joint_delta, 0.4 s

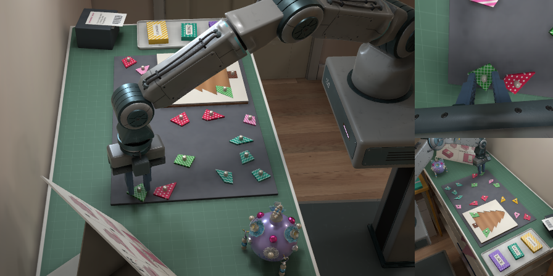R joints -33 61 -17 61 17 60 90, 667 280 28, 0 0 -100, -96 -28 0, 25. Torso joints 546. Camera 600 1119 924, -7 -74 -67, -100 7 3

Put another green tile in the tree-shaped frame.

R500501500501500498500482
